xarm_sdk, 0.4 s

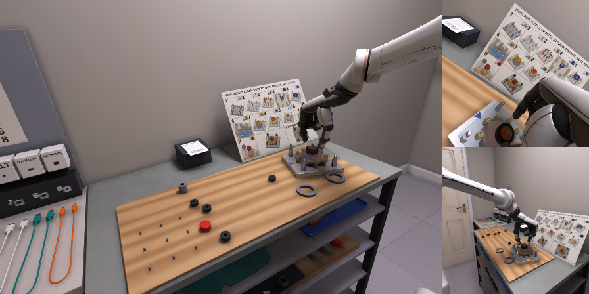R 567 -306 912, 1 0 -100, 96 -27 1, 32, tips 21 29 176, 22 104 178, 9 61 100, -14 58 87, -31 57 78. Base. Camera 187 414 1257, 71 -56 -42, -65 -76 -8
arm.set_servo_cartesian([567.4, -305.5, 911.5, 179.3, -0.5, 74.2])
arm.set_gripper_position(200)
arm.move_thumb(21.3, 29.2, 176.2)
arm.move_index(22.0, 103.9, 178.1)
arm.move_middle(9.0, 61.2, 99.7)
arm.move_ring(-13.8, 58.1, 87.0)
arm.move_little(-30.8, 56.5, 78.5)
base.move(0.0, 0.0, 0.0)

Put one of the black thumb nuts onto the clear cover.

arm.set_servo_cartesian([573.4, -277.5, 921.8, 179.4, -0.3, 77.1])
arm.set_gripper_position(154)
arm.move_thumb(21.3, 34.8, 176.7)
arm.move_index(21.4, 97.8, 178.1)
arm.move_middle(8.3, 62.1, 105.1)
arm.move_ring(-13.9, 57.5, 94.0)
arm.move_little(-29.9, 55.1, 84.7)
base.move(-0.1, 0.0, 0.0)
